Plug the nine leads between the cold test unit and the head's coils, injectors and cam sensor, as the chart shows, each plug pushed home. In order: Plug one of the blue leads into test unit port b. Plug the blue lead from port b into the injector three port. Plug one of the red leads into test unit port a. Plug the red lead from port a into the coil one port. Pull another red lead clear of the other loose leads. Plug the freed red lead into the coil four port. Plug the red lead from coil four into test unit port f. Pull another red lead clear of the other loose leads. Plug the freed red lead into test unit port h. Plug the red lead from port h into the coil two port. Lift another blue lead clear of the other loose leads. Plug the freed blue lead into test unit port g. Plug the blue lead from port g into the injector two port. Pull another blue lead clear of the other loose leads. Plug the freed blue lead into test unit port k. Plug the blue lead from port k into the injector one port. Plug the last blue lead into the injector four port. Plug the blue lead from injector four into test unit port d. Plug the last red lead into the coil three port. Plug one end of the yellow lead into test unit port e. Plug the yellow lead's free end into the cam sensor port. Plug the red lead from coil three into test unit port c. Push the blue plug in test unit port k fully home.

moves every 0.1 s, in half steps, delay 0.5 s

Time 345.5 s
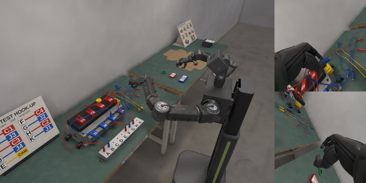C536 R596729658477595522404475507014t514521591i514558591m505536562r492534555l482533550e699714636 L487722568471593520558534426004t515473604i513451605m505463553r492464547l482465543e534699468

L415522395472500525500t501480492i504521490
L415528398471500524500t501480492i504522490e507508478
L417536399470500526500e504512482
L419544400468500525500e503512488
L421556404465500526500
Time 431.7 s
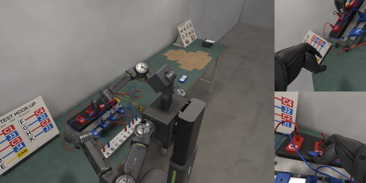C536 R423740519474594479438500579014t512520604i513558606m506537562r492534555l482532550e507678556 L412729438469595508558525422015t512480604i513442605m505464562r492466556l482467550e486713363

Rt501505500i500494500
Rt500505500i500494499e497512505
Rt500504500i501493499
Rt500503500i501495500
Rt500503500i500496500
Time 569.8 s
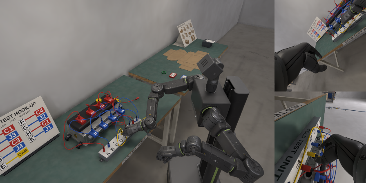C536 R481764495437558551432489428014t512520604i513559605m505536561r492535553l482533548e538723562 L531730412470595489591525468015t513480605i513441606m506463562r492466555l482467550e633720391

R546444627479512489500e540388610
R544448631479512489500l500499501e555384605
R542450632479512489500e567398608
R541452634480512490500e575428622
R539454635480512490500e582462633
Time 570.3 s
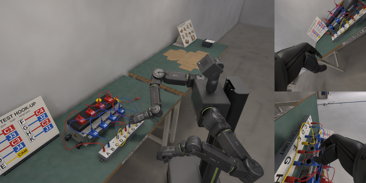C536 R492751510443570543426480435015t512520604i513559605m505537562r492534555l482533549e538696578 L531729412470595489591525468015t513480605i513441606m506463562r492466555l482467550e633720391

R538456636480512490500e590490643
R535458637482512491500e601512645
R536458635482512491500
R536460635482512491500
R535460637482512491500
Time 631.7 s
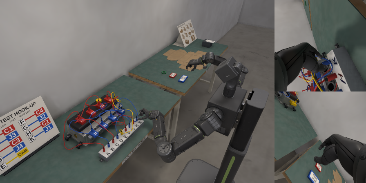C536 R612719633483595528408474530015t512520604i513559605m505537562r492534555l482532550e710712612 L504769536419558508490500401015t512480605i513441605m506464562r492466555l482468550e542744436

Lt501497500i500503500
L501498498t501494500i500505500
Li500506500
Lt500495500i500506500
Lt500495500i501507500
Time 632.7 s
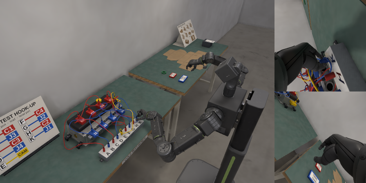C536 R612719633483595528408474530015t512520604i513559605m505537562r492534555l482532550e710712612 L500771537419558508490500401006t513474605i513447606m506464562r492466555l482468550e542745436

Lt504468486i506529484r500500497
Lm500500497l501500498
Lm500500497r500500498l501499498
Lt504469485i506530484r500500498
Lm500500497r500500498l500500498
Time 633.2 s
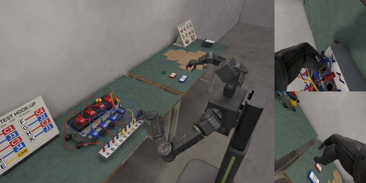C536 R612719633483595528408474530015t512520604i513559605m505537562r492534555l482532550e710712612 L500771537419558508490500401003t513473605i513452606m506464561r492466554l482467549e542745436

hold
Lm500500497r500500498l500500498
hold
hold
L501502498m500499499r500499498l500499499
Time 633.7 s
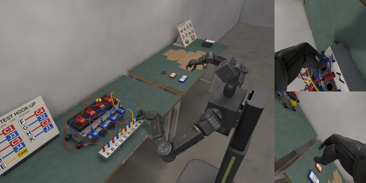C536 R612719633483595528408474530015t512520604i513559605m505537562r492534555l482532550e710712612 L500771536419558508490500401002t513472605i513451606m506464557r492466551l483467546e542745436

L501504498
L501506498501500498500
L499506497
L499508497503500499500i506531483r499499499l500499500
L497508498
L498508499
hold
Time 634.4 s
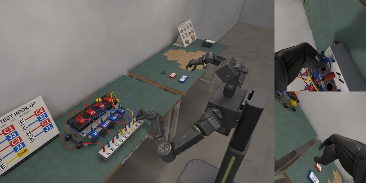C536 R612719633483595528408474530015t512520604i513559605m505537562r492534555l482532550e710712612 L500771536419558509490500401002t512471605i513451606m506463553r492465548l482466543e542745436

L501508498
L502508497
hold
L500508493
L497510493
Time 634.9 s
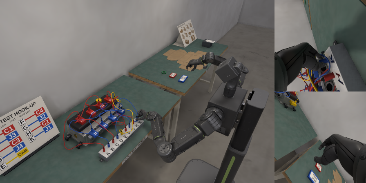C536 R612719633482595528408474530015t512520604i513559605m505537562r492534555l482532550e710712612 L500772537419558509490502401002t511471604i513451606m506463553r491464547l482465543e543745436

hold
hold
L498510496
hold
hold
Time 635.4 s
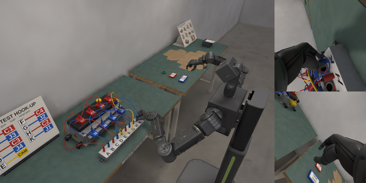C536 R612719633482595528408474530015t512520604i513559605m505537562r492534555l482532550e710712612 L500772537419558509490502401001t510470604i513451606m506463553r491464547l482465543e543745436

L499506497t506473488i506529485r500500501
L499504497500500500500t504487495i503515493m500500503l500500502
L499500497t503503499i500498498m500501504r500501505l501503504
L499498497t502509500i499492499m500501505r500502507l501502506
Lt503510501i499491500
L504492498i499492500r500500504l500500503
L517482496t500503500i500497500m500500502
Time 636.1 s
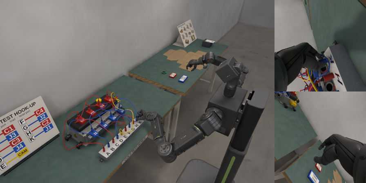C536 R612719633482595528408474530015t512520604i513559605m505537562r492534555l482532550e710712612 L500772537419558510490502401002t510471604i513450606m506463553r491465547l482465543e543745436

L531470496t499500500
L542460493i500501500m500500502
L547454492501498498500t500499500m499500502
L551444487505492492500
L550434477511486483500
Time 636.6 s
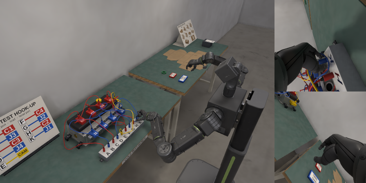C536 R612719633483595528408474530015t512520604i513559605m505537562r492534555l482532550e710712612 L500772536419558510490502401016t513481605i512441605m506464559r491466555l482467550e543745435

L543426465516480475500
L531424451517476468500
L516424440518474467500
L506426430518472467500
L497428425520472468500
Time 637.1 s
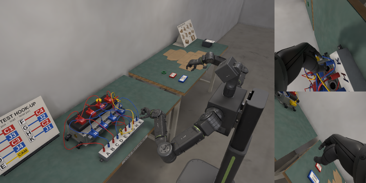C536 R612719633483595528408474530015t512520604i513559605m505537562r492534555l482532550e710712612 L508764535420559509491503400015t512480605i513441605m505464561r491466556l482467550e543743434

L491428419520472468500
L485428415520470468500
L481428413520470468500
L479428409520470468500
L477426408519470469500
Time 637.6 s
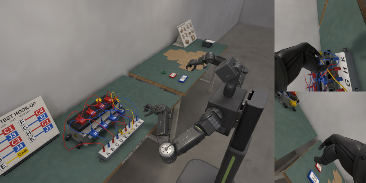C536 R612719633483595528408474530015t512520604i513559605m505537562r492534555l482532550e710712612 L514748524433575505511516402015t513480605i513441605m505464562r491466556l482467550e543734425

L479424405519470469500
L479424405520470472500e570400437
L485430415518472476500e568412451
L489438427515476479500e558436463
L495460452
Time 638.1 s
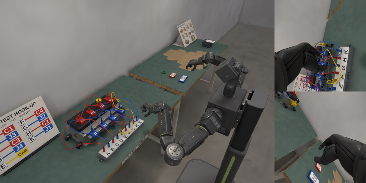C536 R612719633483595528408474530015t512520604i513559605m505537562r492534555l482532550e710712612 L510735507451587504535524409015t513480605i513441605m505464562r491466556l482467550e550716410

hold
hold
hold
hold
L503498499
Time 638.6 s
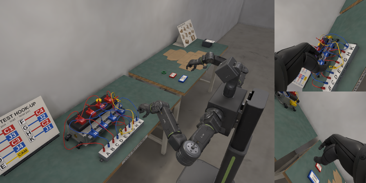C536 R612719633483595528408474530015t512520604i513559605m505537562r492534555l482532550e710712612 L507722491466594507555526420015t513480605i513441605m505464562r491466556l482467550e561701401

hold
hold
hold
hold
hold
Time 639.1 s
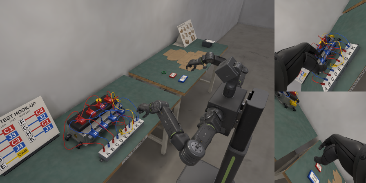C536 R612719633483595528408474530015t512520604i513559605m505537562r492534555l482532550e710712612 L507719488469595508558526422015t513480605i513441605m505464562r491466556l482467550e564699399

hold
hold
hold
hold
hold
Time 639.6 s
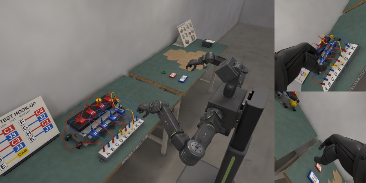C536 R612719633483595528408474530015t512520604i513559605m505537562r492534555l482532550e710712612 L507719488468595508558526422015t513480605i513441605m505464562r491466556l482467550e563699399

done
